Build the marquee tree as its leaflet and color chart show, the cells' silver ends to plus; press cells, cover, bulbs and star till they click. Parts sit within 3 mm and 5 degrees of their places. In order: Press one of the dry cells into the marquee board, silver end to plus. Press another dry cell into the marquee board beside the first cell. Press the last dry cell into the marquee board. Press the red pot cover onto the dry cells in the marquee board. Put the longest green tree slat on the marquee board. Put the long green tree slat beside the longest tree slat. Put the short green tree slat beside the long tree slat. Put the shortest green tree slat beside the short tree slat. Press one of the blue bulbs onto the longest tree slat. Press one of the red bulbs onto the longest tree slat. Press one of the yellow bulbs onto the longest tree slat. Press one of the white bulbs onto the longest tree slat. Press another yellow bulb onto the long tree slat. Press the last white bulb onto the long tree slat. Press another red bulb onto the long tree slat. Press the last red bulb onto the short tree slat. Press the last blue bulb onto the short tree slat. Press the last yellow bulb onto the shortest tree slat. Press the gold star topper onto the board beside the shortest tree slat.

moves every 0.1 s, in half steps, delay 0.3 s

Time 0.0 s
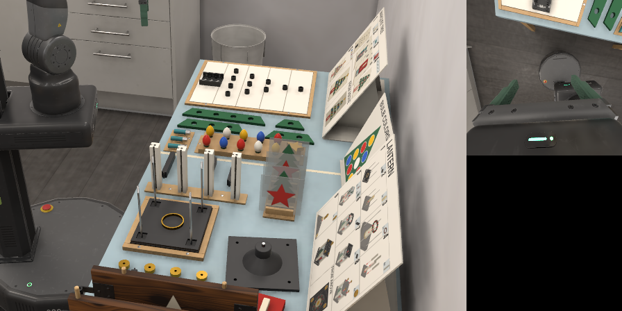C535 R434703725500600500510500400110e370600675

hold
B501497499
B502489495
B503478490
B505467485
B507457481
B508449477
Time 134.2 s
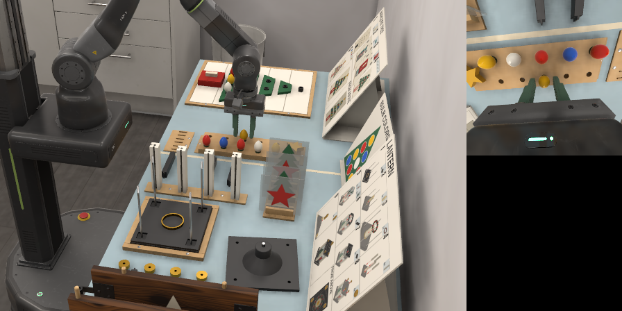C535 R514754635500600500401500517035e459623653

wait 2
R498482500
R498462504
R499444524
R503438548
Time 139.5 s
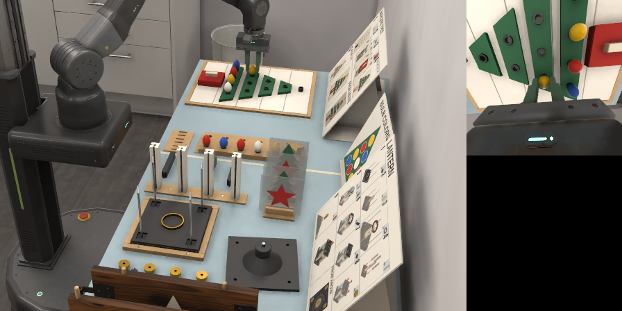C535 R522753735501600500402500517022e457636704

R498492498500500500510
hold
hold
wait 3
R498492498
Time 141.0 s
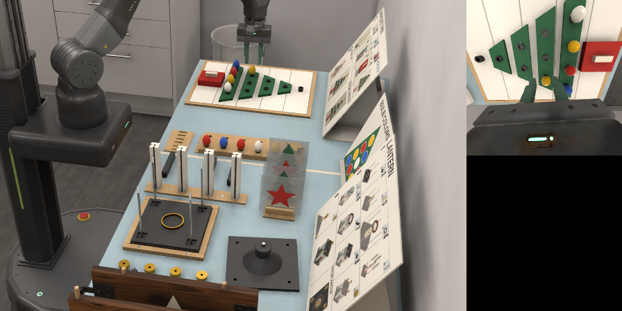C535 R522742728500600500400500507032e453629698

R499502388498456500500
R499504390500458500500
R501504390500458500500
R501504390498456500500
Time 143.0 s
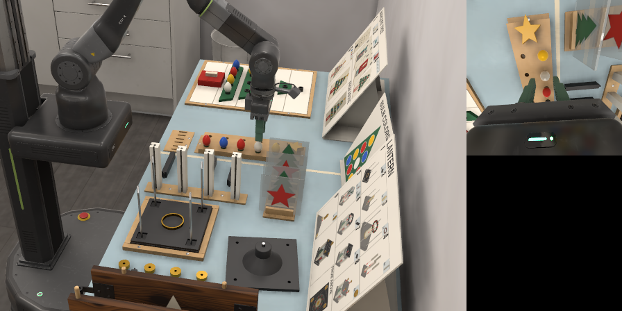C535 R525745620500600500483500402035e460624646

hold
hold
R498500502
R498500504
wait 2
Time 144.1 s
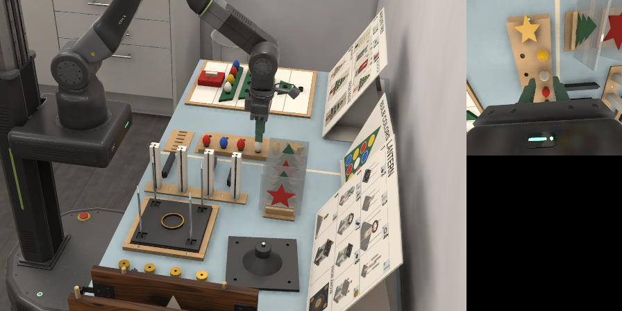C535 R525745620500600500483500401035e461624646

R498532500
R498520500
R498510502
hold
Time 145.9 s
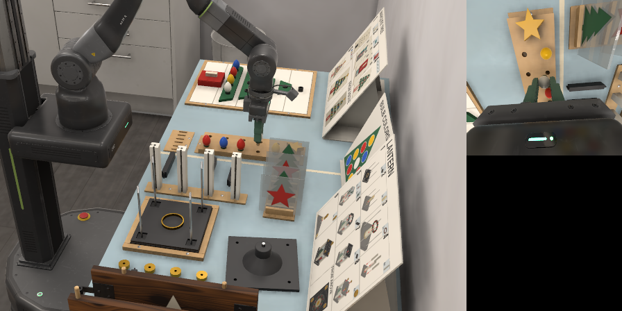C535 R524746624500600500482500402023e461624647

R495488612
R495490612
R493490612
R493492612
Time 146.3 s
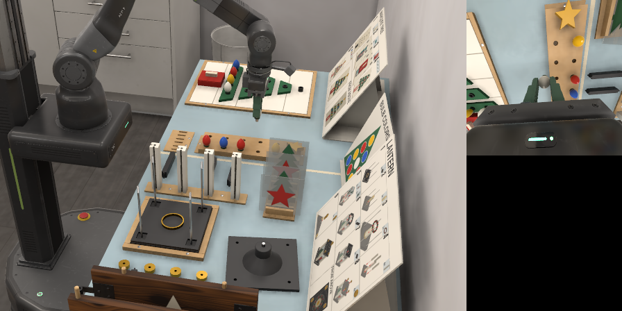C535 R523740645500600500483499402023e455620657

R495492612
R495492612
R493492612
R493490612
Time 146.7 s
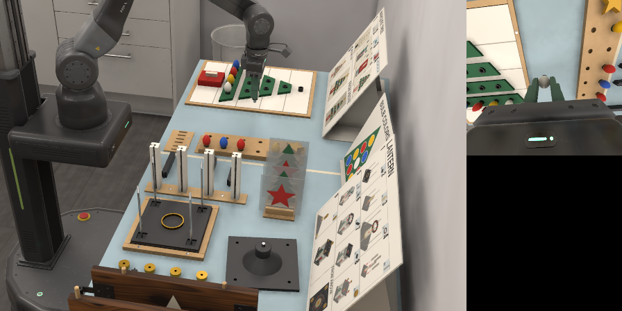C535 R522738670500600499482499402023e452619668

R495490612
R495494610
R493500608
R493516598
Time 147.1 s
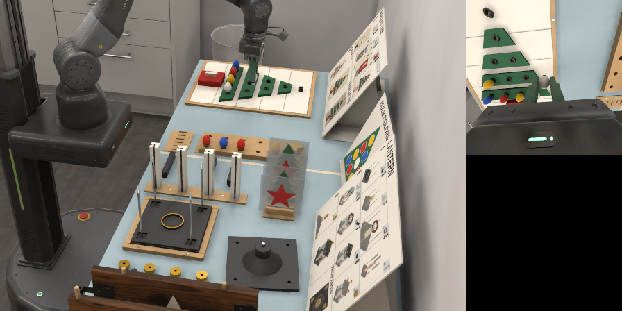C535 R521736695500600499483499402023e450620679

R496532580
R497538546
R498532518
R498518502
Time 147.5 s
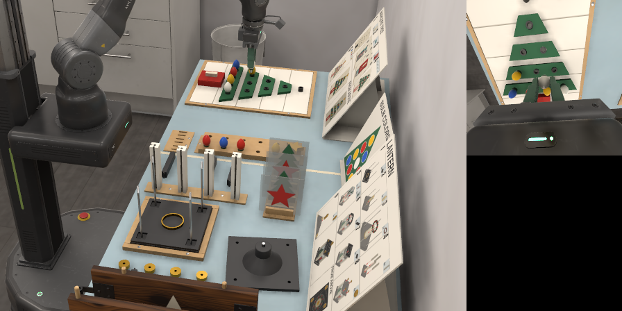C535 R520739717500600499483499402023e450623690

hold
hold
hold
hold
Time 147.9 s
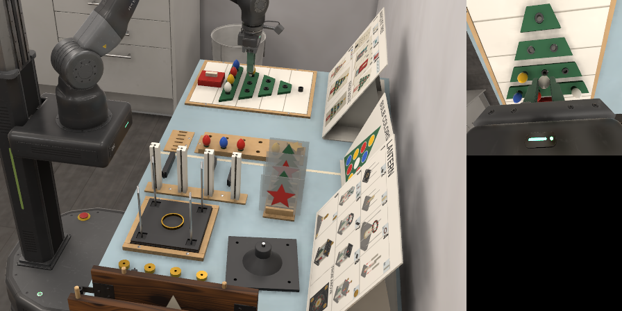C535 R520745721500600500483500402023e453627695

hold
R498498496
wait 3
R496508498
R496520498
R496528498
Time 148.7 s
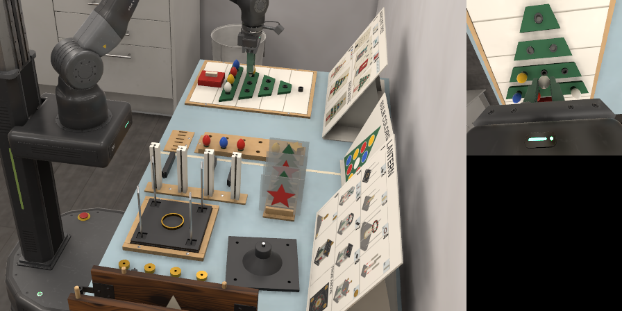C535 R520744721500600500483500402023e453627695

R496526498
R496522500500500498500
R498518500
R498518498
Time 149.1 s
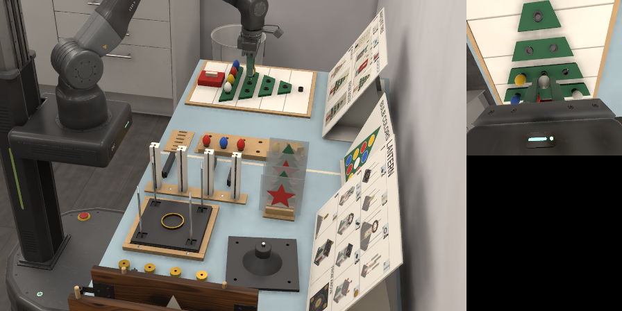C535 R520748721500600500483500402023e454629696

R498518496
R498518496
R498522496
R498522496
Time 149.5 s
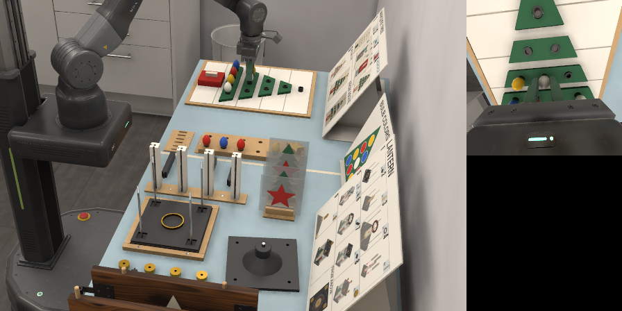C535 R520753721500600500483500402023e456631697

R498520496
R498508496
R498494496
R498492496
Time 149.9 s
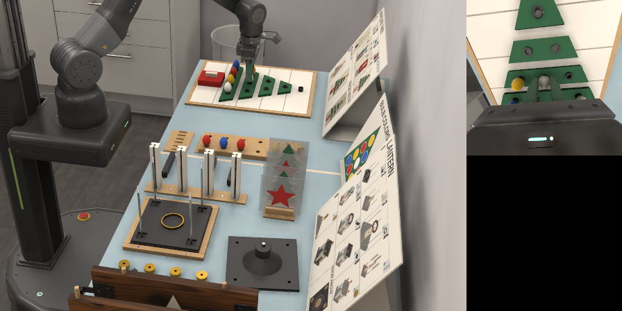C535 R520753721501600501483501402023e456631697

hold
R498490496
hold
R498490496498500500510
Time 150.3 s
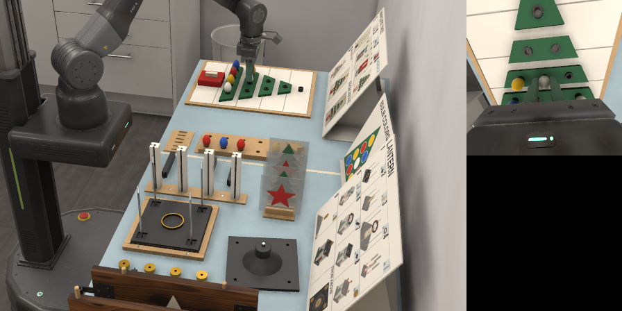C535 R520753721500600501483501402022e456631697

hold
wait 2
R498494500
R498484500
R498468496
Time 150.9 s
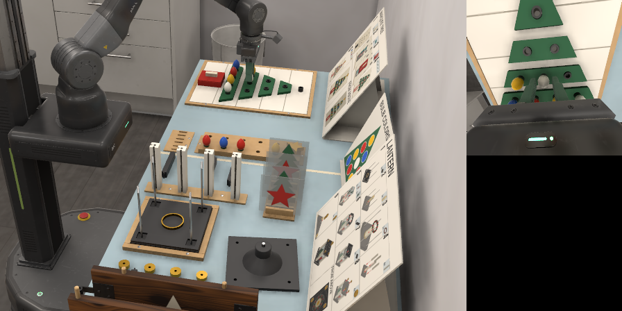C535 R520752721500600500483500402032e455630697

R497452480
R495448458
R494458428
R490478406500500500503
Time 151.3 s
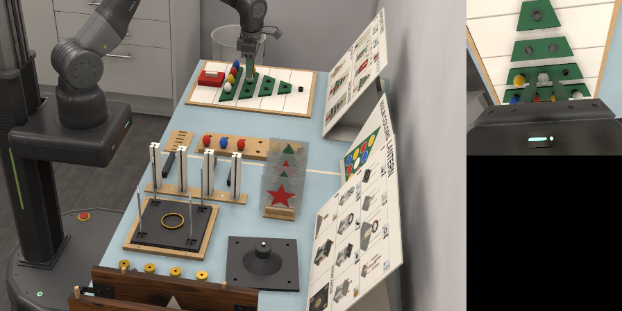C535 R520749721500600500483500402032e454629696

R491492394
R491500394
R491504394
R491506394
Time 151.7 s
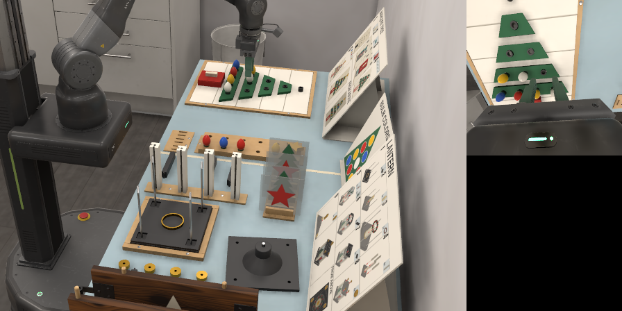C535 R518741704500600500483500402032e450622687

R489504394
R489504394
R491504394
R491504394
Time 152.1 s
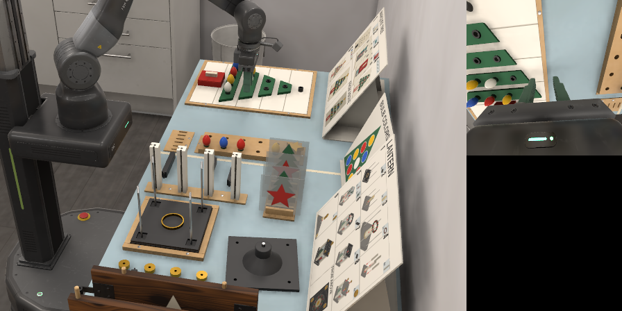C535 R517742681500600500483500402035e450619676

R491504394
R491504394
R489504394
R489504396
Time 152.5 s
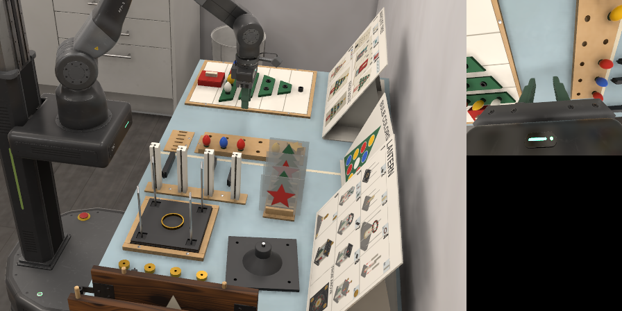C535 R515743661500600500483500402035e451617665

R491504400
R492504410
R494502434
R495500460
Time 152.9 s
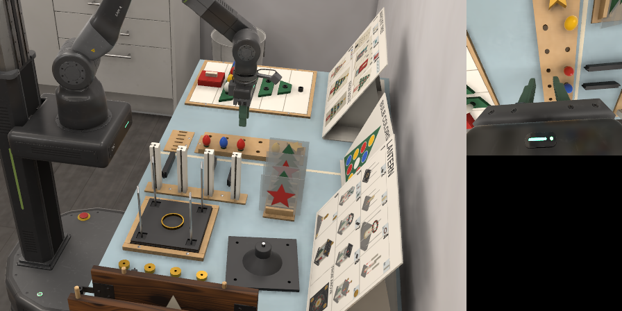C535 R513744635500600500483500402035e452618654

R496500482
R498500494
hold
hold
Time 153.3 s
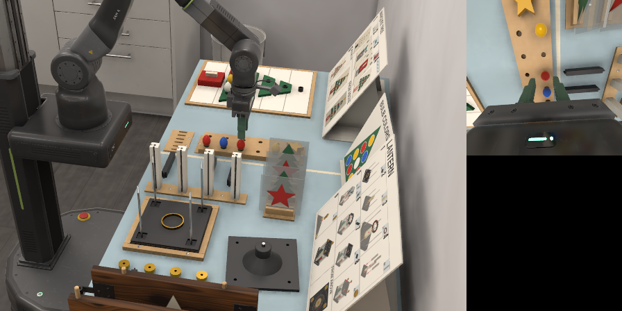C535 R512745623500600500483500402035e453619647

hold
hold
R498500502
hold
hold
R498498502
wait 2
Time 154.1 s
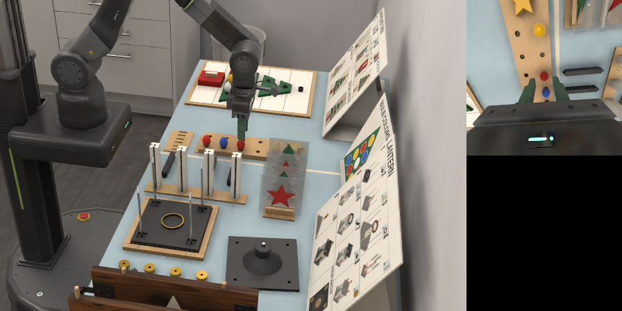C535 R512745622500600500483500402035e453619647

R496508500500498500500
R492520502
R494534502
R496540500
R498532500
